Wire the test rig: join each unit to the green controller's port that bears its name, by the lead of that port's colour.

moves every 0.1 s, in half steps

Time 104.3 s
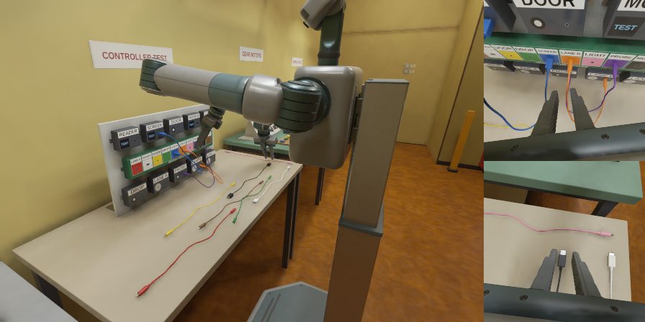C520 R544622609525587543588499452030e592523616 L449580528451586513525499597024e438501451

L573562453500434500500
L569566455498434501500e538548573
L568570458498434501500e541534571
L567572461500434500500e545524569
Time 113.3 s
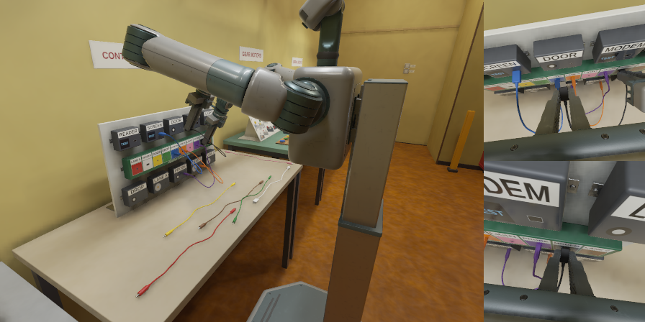C520 R451588573456587524548500588017e545500605 L441557525456587524548500588017e436481433

R504496495
hold
hold
hold
R503496496
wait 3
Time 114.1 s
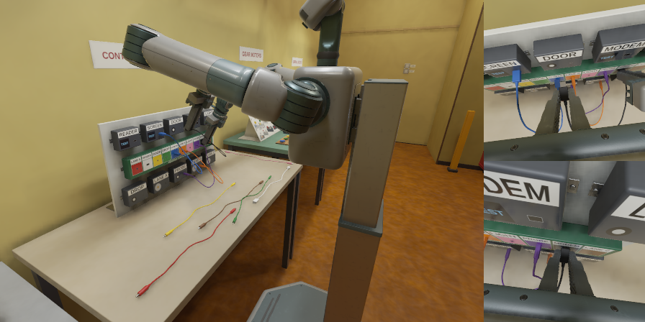C520 R451588573456586524547500588017e545500605 L441557525456587524548500588017e436481433

R503496496500500500513
hold
hold
hold
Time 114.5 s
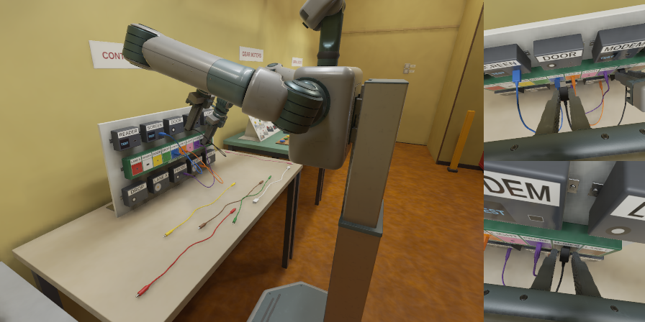C520 R452588573456586524547500588030e545500605 L442557525456587524548500588017e436481433

R505496497
R512490493 L502498499
R523476488
R537458480 L503496501
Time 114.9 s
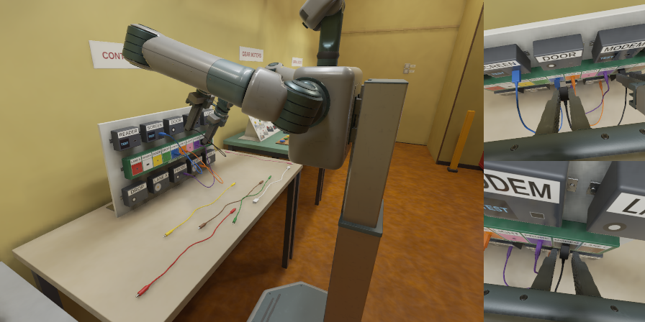C520 R454586572456587524547500588030e546500605 L441557525456587524548500588017e436481433

R548440471 L504496503
R557426467 L503496505
R563420465 L505496509
R567418464499502498500e535446501 L504496511
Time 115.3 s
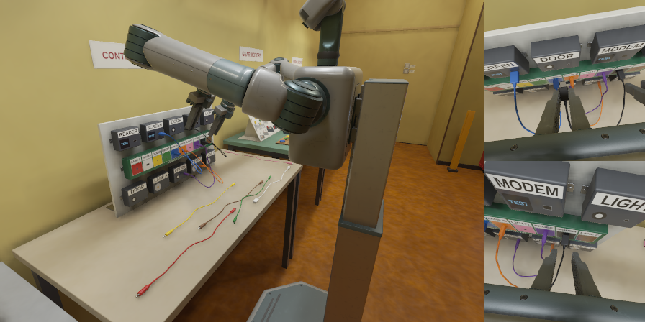C520 R463574567456586524547500588030e552493607 L442557526456587524548500588017e437481434

R572426470499506498500 L506496519
R581446485499516498500 L513494532
R591478505500526500500 L519494547503502501500
R599520530500536500500 L527492563
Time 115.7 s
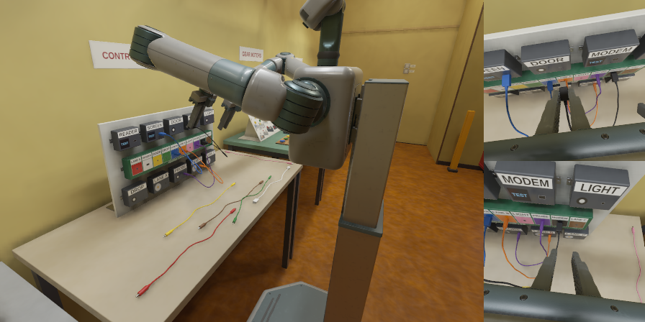C520 R475566565458587527554500584030e559487607 L443556531456587524548500588017e438481439

R602556549502544499493 L530492572
R602582561501550497500e533552523 L533492578
R599594564501552497500e529560520 L534494575
R598598563499554498500e534566520 L532496571
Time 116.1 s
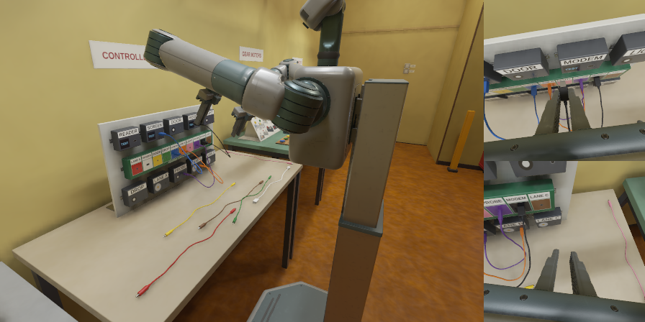C520 R492578574467587537575500567023e566495611 L449555544456587524549500587017e443481451

R599600560500554500500e536570519 L529496566
R601598559500552500500 L526498561
R601598559502552499500 L521498555
R602598561502552499500 L516502546
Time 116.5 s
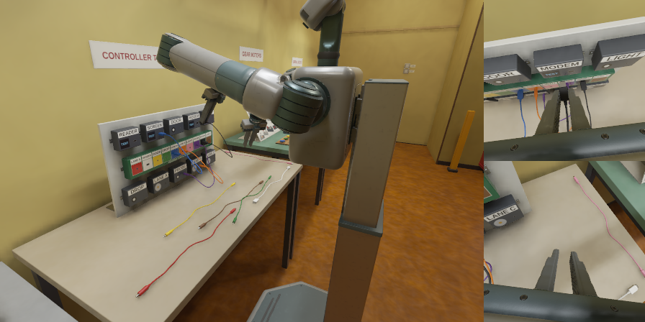C520 R511597586482587546593500537023e574506615 L454555556456586525549500587017e449483462

R601596559502550499500 L508506536
R596592555500548500500 L498510526
R588580548500542500500 L493512515
R568562536500534500500 L491512509
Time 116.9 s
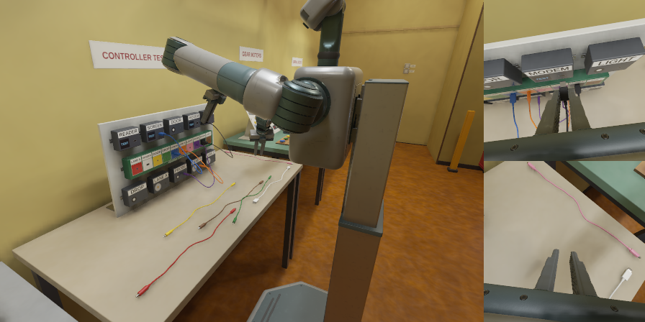C520 R527613596495587549599500510023e583517616 L453557561456586525549500587017e451485466

R546542522502522499500e530534502 L493510504
R525520512502512499500e518526499
R511506503
R502498499500502500500
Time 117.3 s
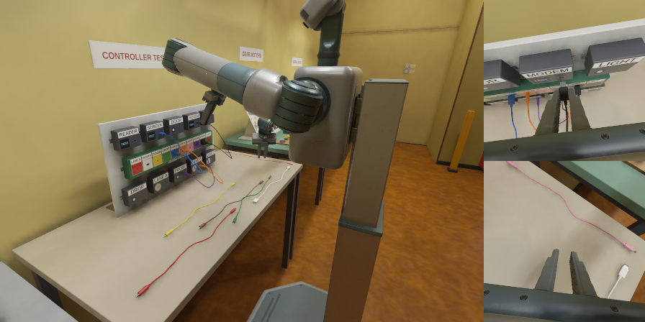C520 R531617598499587550600500503023e588522616 L453559562456586525549499587017e451486467

R501498497
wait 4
R498496496
hold
hold
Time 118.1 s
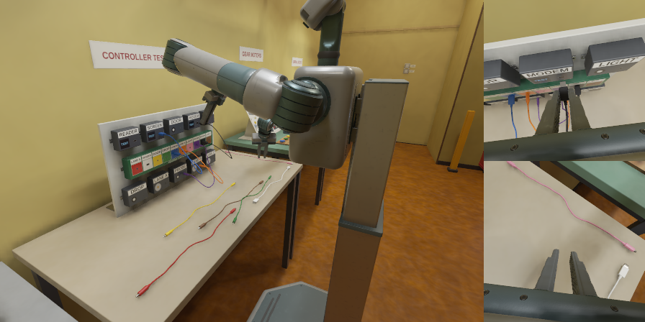C520 R531617598499587550600500502023e588522616 L453559562456586525549499587017e451486467

hold
R501498497 L498498496
L495498498497498499500
L491498500
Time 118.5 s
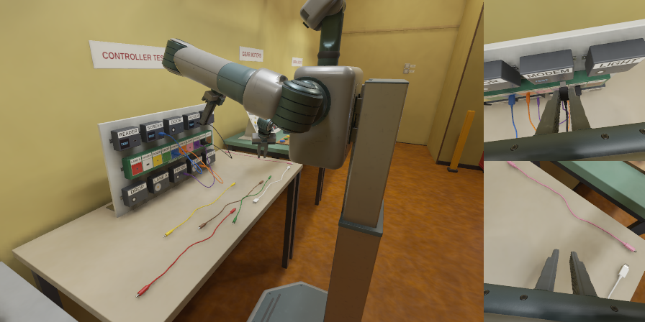C520 R530617598499587550600500502023e588522616 L452559562456587524548500588017e451486467

L489500501
L488500502
L488498502
L484498504
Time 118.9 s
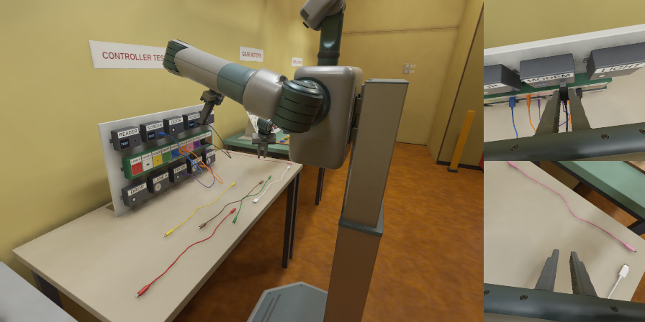C520 R530617598499587550600500502023e587522616 L450559563456587523548500588017e452486468

L481498508
L476498511
L470498512
L470498512
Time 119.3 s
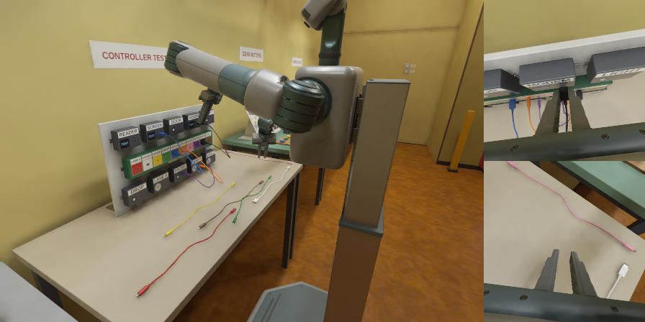C520 R531617598499587550600500502023e588522616 L448559564458588522548501588017e452487468

L466498514
hold
hold
L484498504
